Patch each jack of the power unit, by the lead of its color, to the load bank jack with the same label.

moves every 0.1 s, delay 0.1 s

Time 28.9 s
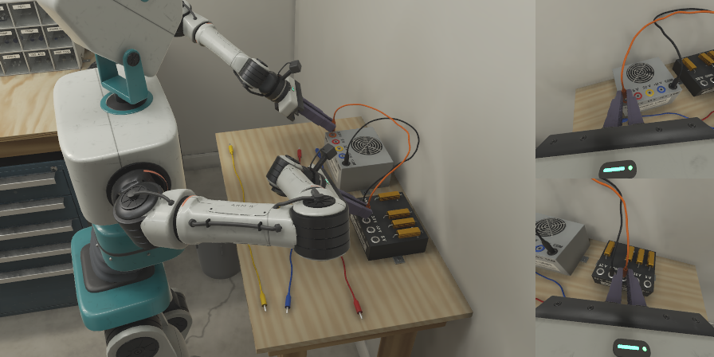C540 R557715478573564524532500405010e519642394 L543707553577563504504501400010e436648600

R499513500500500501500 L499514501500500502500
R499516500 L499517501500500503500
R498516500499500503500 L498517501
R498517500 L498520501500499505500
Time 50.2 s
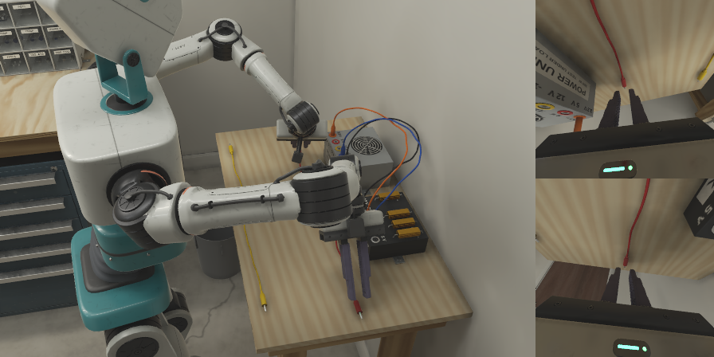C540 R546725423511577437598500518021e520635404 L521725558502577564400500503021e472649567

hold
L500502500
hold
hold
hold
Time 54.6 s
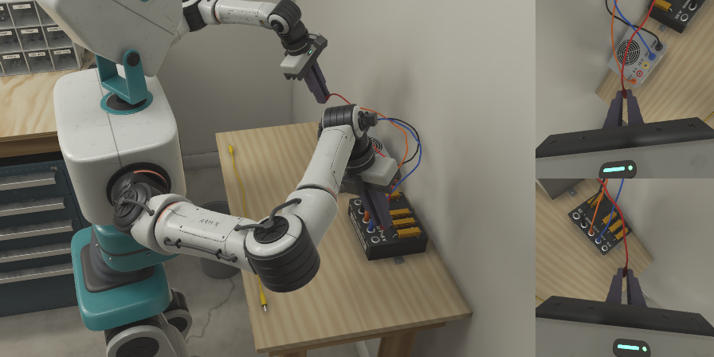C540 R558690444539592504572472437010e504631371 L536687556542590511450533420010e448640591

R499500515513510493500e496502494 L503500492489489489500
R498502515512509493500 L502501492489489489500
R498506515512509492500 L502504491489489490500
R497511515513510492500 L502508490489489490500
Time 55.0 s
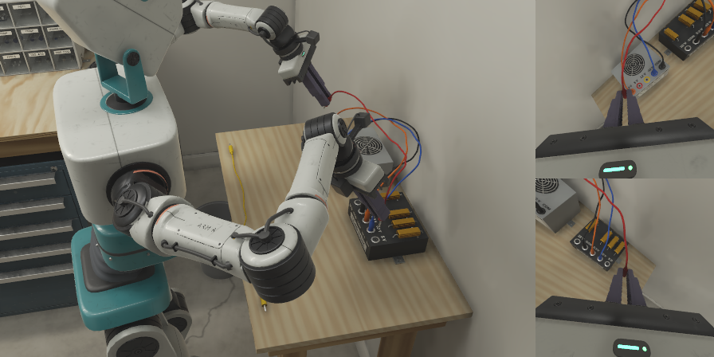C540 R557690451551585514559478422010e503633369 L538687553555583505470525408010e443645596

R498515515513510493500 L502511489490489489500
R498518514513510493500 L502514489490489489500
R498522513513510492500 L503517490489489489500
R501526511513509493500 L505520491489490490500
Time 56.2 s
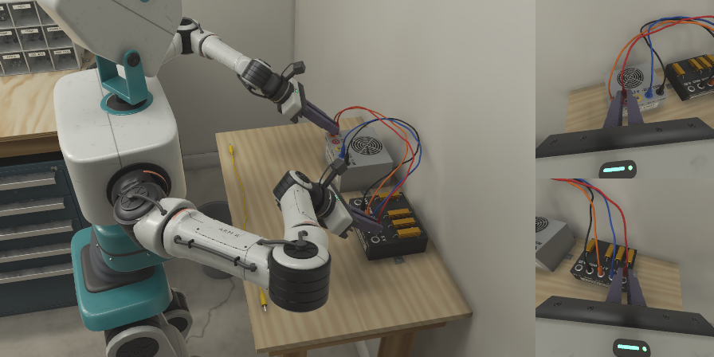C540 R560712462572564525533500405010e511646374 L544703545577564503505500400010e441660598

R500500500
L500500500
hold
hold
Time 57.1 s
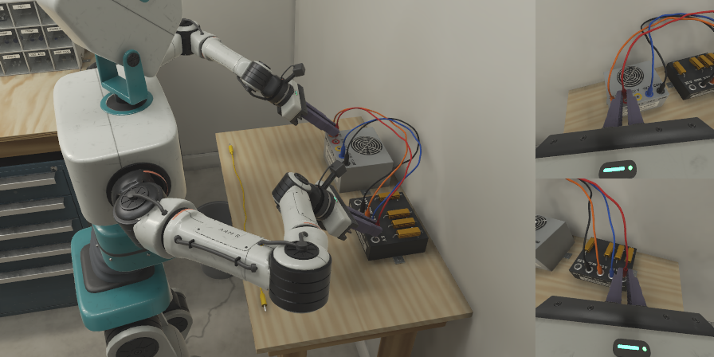C540 R560714462573564524532500405010e511646374 L544705545577564503505500400010e441661598

R500509500 L500509500
R500510499 L500510500
R499512499500500501500 L499513500
R499516499499500503500 L499518500500499503500
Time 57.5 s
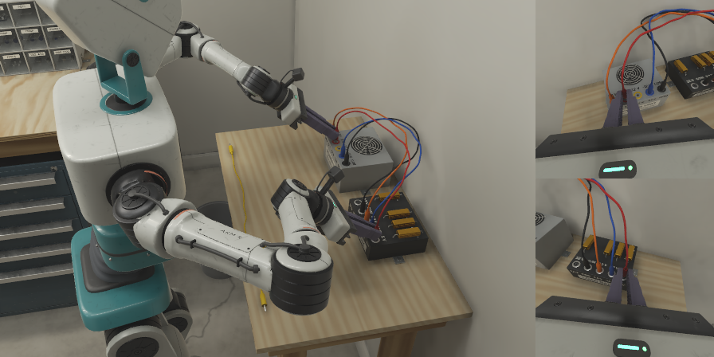C540 R559717462574563525532500405010e512649375 L544708545578563503504500400010e441663598

R499517499 L499518500
R498518499499500504500 L498520500499500504500
R498517499
hold
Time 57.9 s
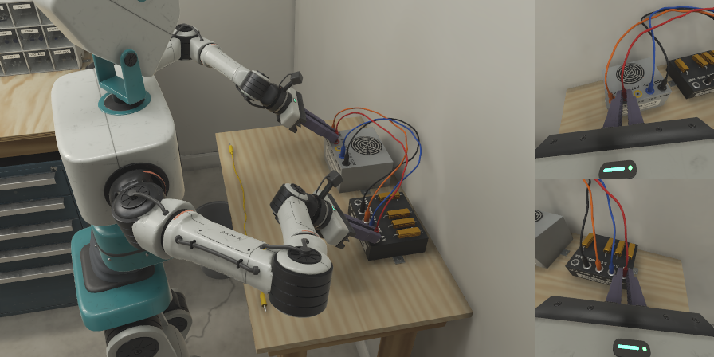C540 R560719462574562525532500405010e512650375 L544710545578562504505500400010e441665598

hold
L498514500500500505500
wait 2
R498509499 L499510500
R499505499499500503500 L499505500499500503500
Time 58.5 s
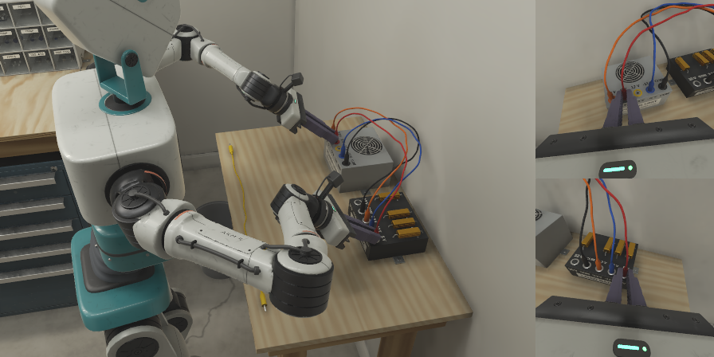C540 R560719462574563525532500405010e512651375 L544711545578563504505500400010e441665597

R499502499 L500502500
R500499500500500501500e500495501 L501498500500500501500
hold
L500497500500500499500
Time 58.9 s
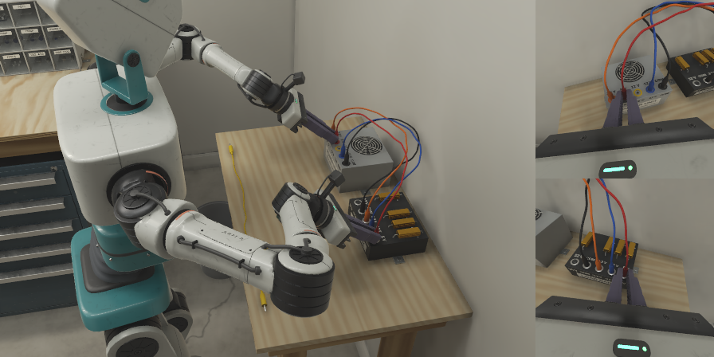C540 R560719462573564525532500405010e512650375 L544711545576565503505500400010e441665597

hold
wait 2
R500499500500500500510 L500498500500500499510
hold
hold
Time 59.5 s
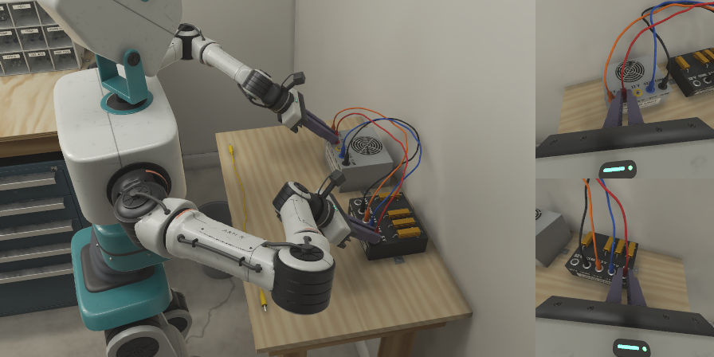C540 R560719462572564525532500405010e512649375 L544711545576564503505499400010e441665597

hold
R499500499 L499500500
hold
R499498500 L499500500
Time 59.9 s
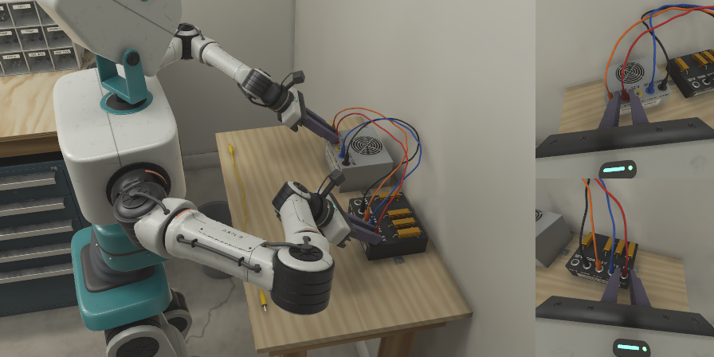C540 R560719462573564525532500405020e512649375 L544710545577564503505499400020e441664598

R497487499 L497487500
R494475498499499500500 L494475500501500501500e499483502
R491473497495496503500 L490474499504504505500
R489479496490493506500 L488479499507507509500
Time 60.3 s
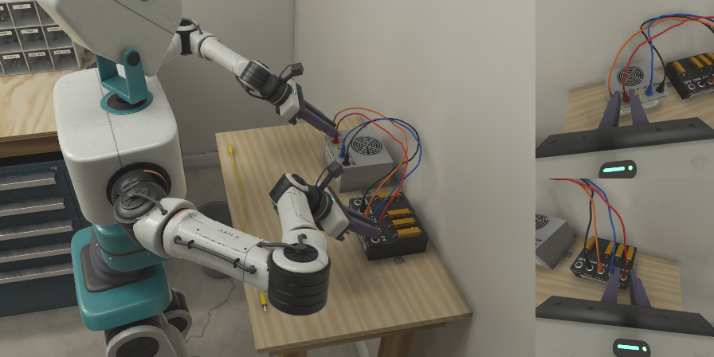C540 R558712461572565525533499406020e510647373 L542703545576565504504501400020e441661598

R489487496488491507500 L488487500509509511500
R490494496487491507500 L489494500509510512500
R491498496487490508500 L490498501509510512500
R491500495487490508500e499485505 L490500503509510512500
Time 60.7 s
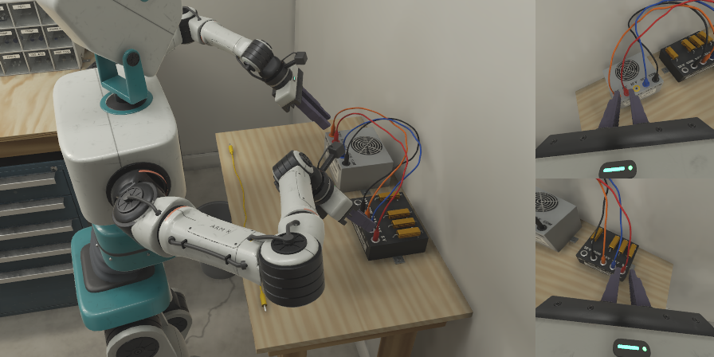C540 R553707459562576521546486412020e508640372 L537698545565576503489513402020e441652597

R491501494487490508500 L489501505509510512500
R490501493487490508500 L487501507510510511500
R489500492487491508500 L486501508510509511500
R488500490487491507500 L485500508509509512500
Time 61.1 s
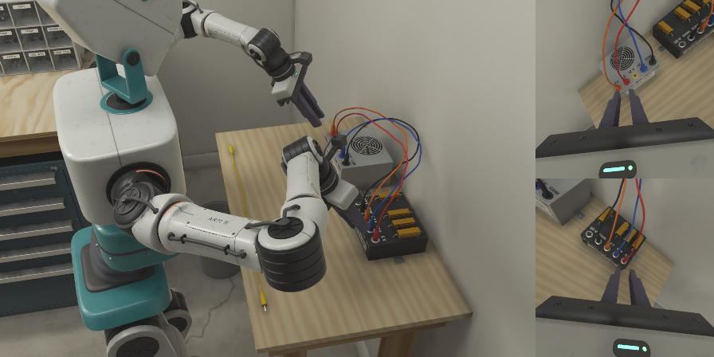C540 R549707457549586513561477424020e508634374 L532698547551586506471524407020e444647596

R486500489488490507500 L483500509509510512500
R484501489488490508500 L481500509510510512500
R483500488487491508500 L479500509510509512500
R482500487487491508500 L478500510509509511500
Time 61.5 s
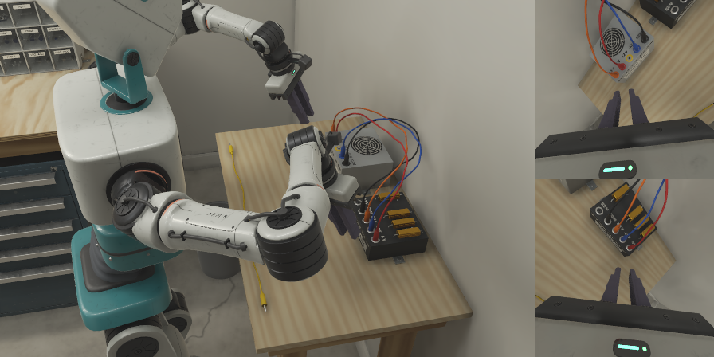C540 R542707452538593502574471439020e508631376 L524698551536592512453529417020e445644594

R480500487487490508500e501490509 L476501511509510512500
R479500487487490507500 L474501511510510512500
R478500486487491507500 L473500510510509512500
R477501485487491508500 L472500510509509512500
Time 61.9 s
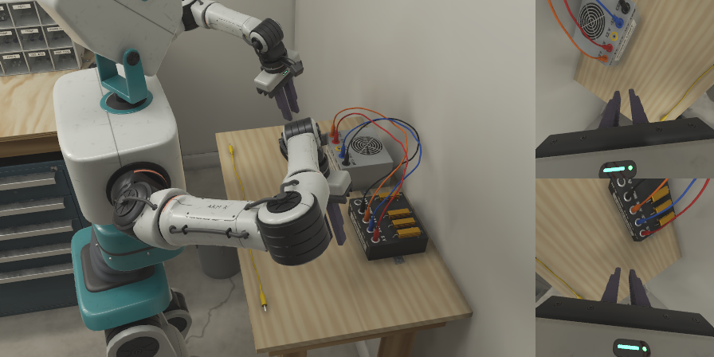C540 R533707446528595489585470457020e508627380 L513698556522595521436530430020e445641594

R476500485487490508500 L472500510509510512500
R475500486487490508500 L472500510510510512500e498491499
R475500486487491508500 L471500509510509512500e498486497
R475500486487491508500 L471500509509509512500e496482496
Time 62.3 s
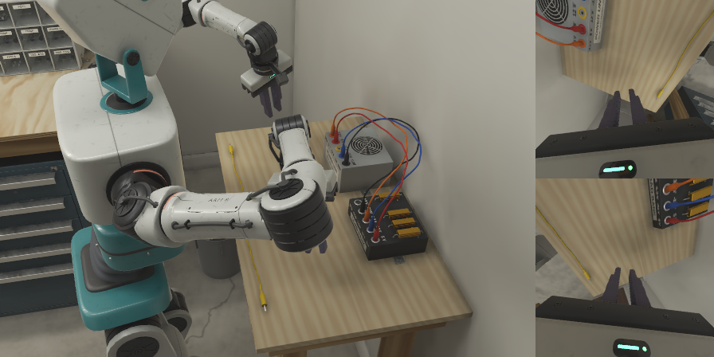C540 R523707440520594473594474476020e509625384 L500698560509594533421527445020e444638593

R475500486487491508500 L471500508509509512500e496482496
R475500487487490507500 L471500507509509511500e497483495
R475501488487490508500 L472500506509510512500e499482493
R475501489487491508500 L472501506510510512500e501482491
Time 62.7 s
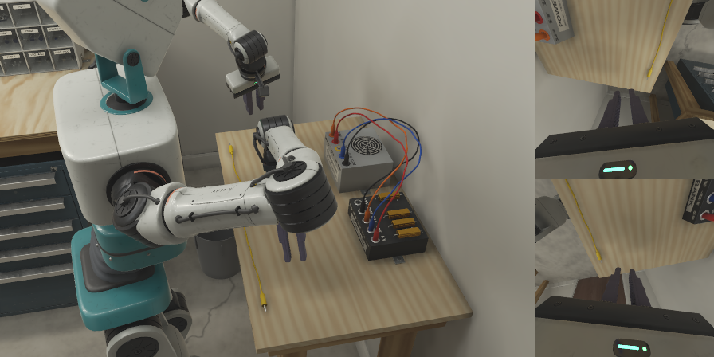C540 R512707434515589458598482495020e511623390 L488698563499589545410519460020e442630592

R476503490487491508500 L474504504510509512500e505483488
R477506492487491508500 L476509502509509512500e508485486
R479512494488491507500 L478518499508509511500e514487482
R481519495489492507500 L480528498508508510500e521496481
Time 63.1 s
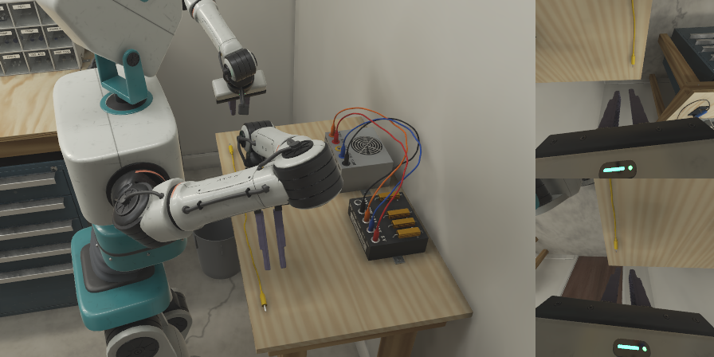C540 R501709429512581442599494512020e515622402 L476701565491581558403506476020e444623587

R487527497494495504500e510515528 L486539498505505506500e524512487
R492531499e509517519 L492546499e521523495
R496529500500500501500e507517513 L496543499e518524497
R499524500 L499534499e514520496
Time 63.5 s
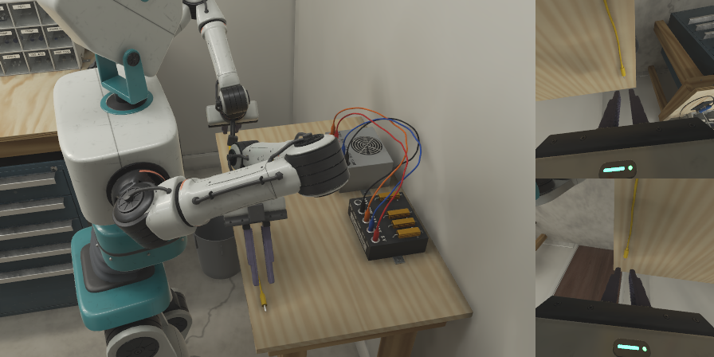C540 R496721428512576436598500519020e519628415 L471718564489576564402500482020e454626581

R500513500 L501519499499500500500
L500506500
hold
R500500500
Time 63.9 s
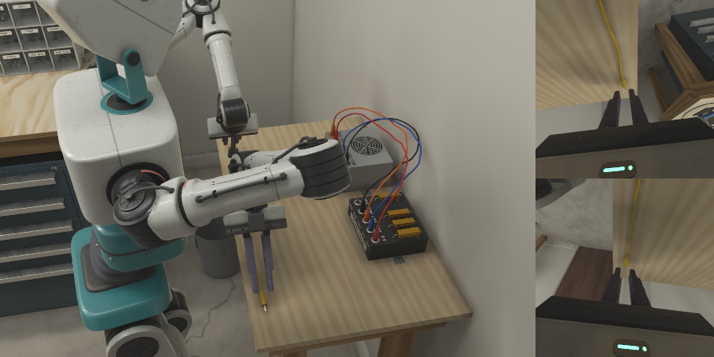C540 R496725428511576436598501518020e520632417 L471725564488576563402500482020e458632580

hold
hold
R500506500500500500504 L500507500500500500504
R500513500 L501513500
R500516500 L501515500
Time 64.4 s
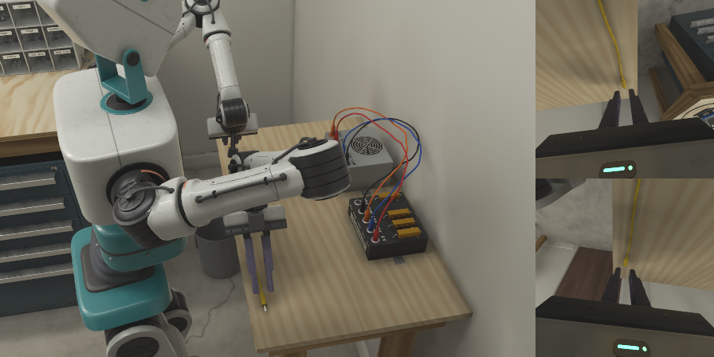C540 R496726428512577437598500518020e521633417 L471726564489577563402500482020e458633580

R501514500 L500514500
R500510500 L500511499
R500507500 L500507499
hold
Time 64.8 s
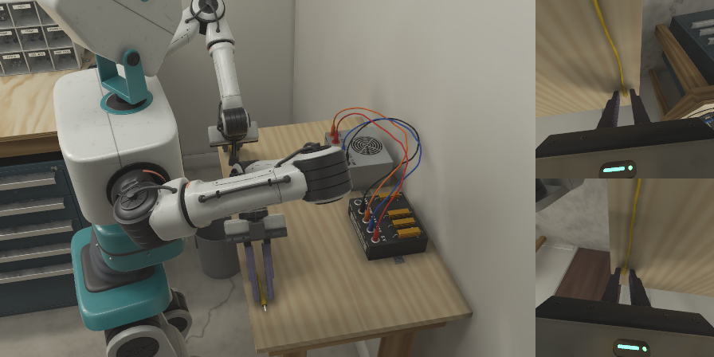C540 R496732428511576437598500518020e522637420 L471732564489576563402500482024e460637579

hold
hold
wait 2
R501501501500500500476 L500501500500500500476
hold
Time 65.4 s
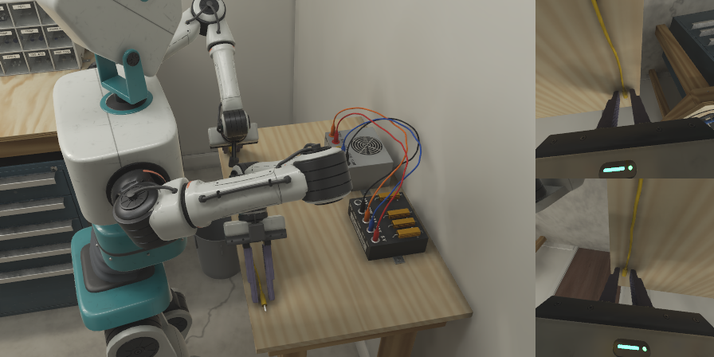C540 R496733428511576437598501518024e522638420 L471733564489577563402500482024e461637579

hold
L501501501
hold
hold
R499496499501500500500 L501496501
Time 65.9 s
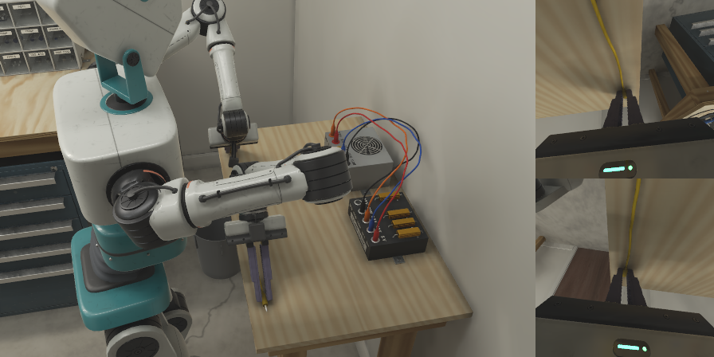C540 R496733428512576436598500518011e522638420 L471733564488576563402500482010e461637579

R499488500 L501487501499499499500
R501476501503503498500 L501474499497497497500
R502466502507506495500 L503463499495494493500
R508461504511509493500 L509457499493491490500
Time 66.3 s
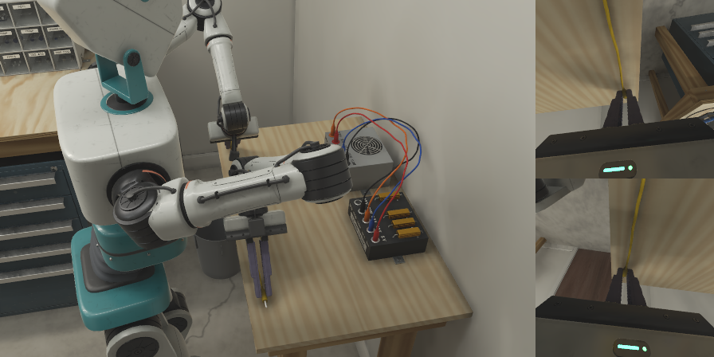C540 R496728429512578438599498517011e521634416 L471727564489578561402502480010e457633581

R517460507513510493500 L517456500491490489500
R525462511513511492500e480478457 L526459502490490488500
R531466513513511492500e481484465 L533464503490489488500e475487509
R536470515513510492500 L538468504490489488500
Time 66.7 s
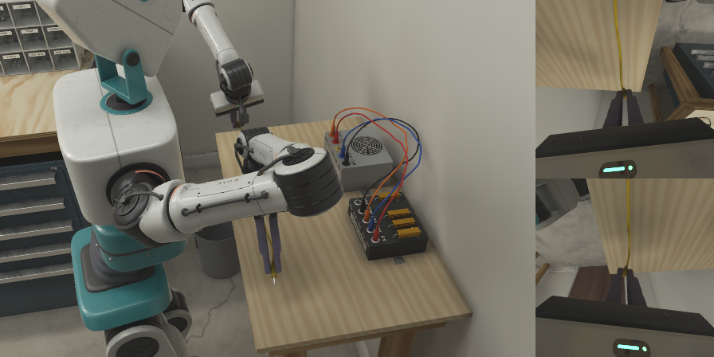C540 R503711432513587453599486501011e513622397 L478708564495587549407514465010e442624589

R539474515513510491500 L541472504491490487500
R541478516513511491500 L543476504491490487500
R542481517514510491500 L544479505490489487500
R542483518514510491500e495500490 L544482505490490487500
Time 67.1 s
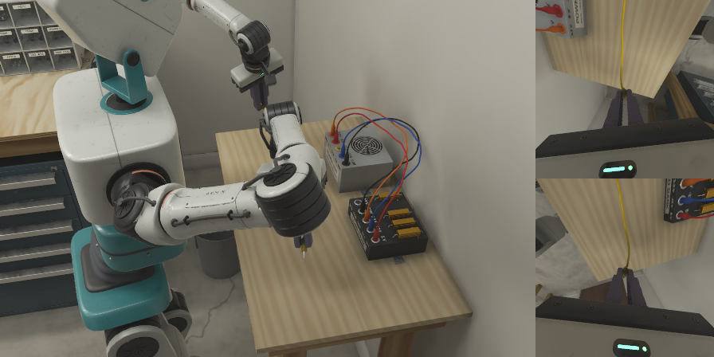C540 R520699439517593469595476480011e508621386 L496696565505593535418524448010e437622591

R541485518514510491500e496500494 L543485505491490487500
R539489518514511491500e499503495 L541488504491490486500
R538492518514511491500e500505496 L540491503490490486500
R535494518514510491500e501505497 L537492503490489487500
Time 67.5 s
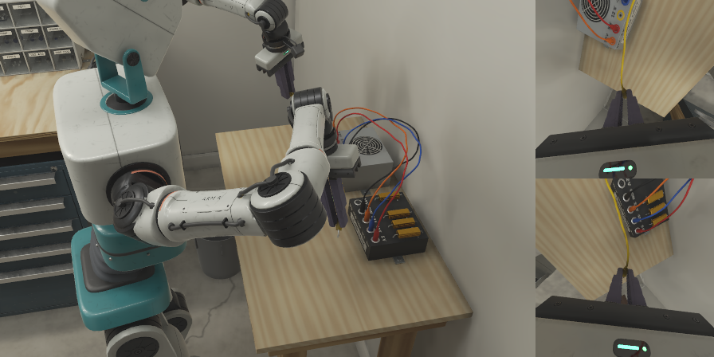C540 R537692447525596486587471460011e507621383 L515689568518596523433529432010e438624591

R530496517514510491500e501506496 L533496502490489487500
R525497519514510491500e501504498 L529498497490490487500
R519499523514510491500 L525499491490490487500
R512500528514510492500 L520499485490489487500
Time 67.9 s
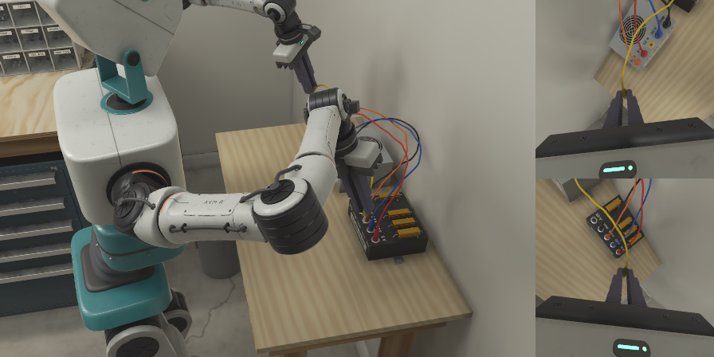C540 R551690455537593501575471441011e507623382 L530687568534593512451529417010e439627592

R505500532514510492500 L514500478490489487500
R498501535514511491500 L509501473490490487500e495500503
R494503537514511491500 L507502469490490487500
R494507538514510492500 L506506467490490487500
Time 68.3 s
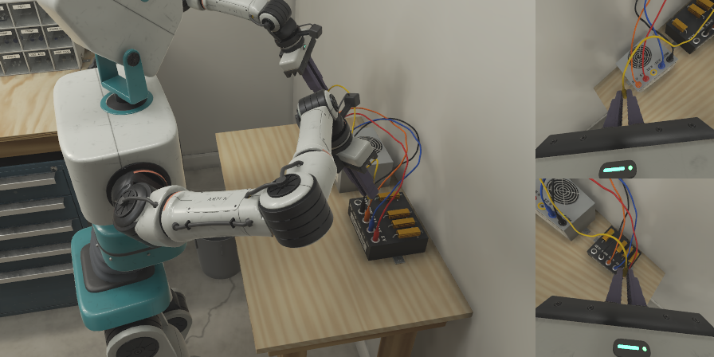C540 R554690468549586513560477424011e510623386 L537687559550586506471523407010e438628593

R494514537514510492500 L507511466490489487500
R494519535514511492500e513504532 L507515468489489488500
R495523531514511492500e513508536 L506517471489490488500
R498527525514510492500 L506520478490490488500
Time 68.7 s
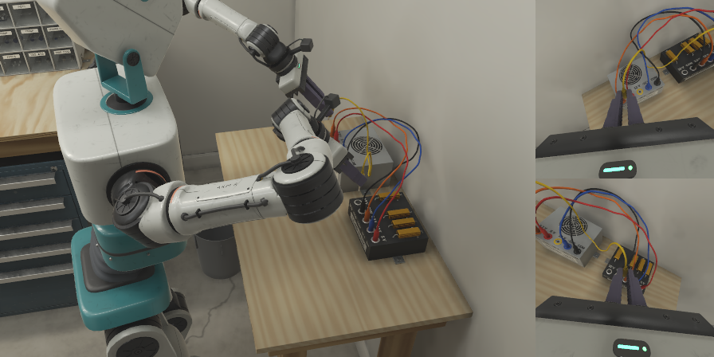C540 R551696484562576520545487411011e515624399 L540691545566575504491513401010e441630593

R503531517513509493500 L508523485491491489500
R507529511509506495500 L511522492494494492500
R509523506 L511518497
R508514503 L508511500499499499500
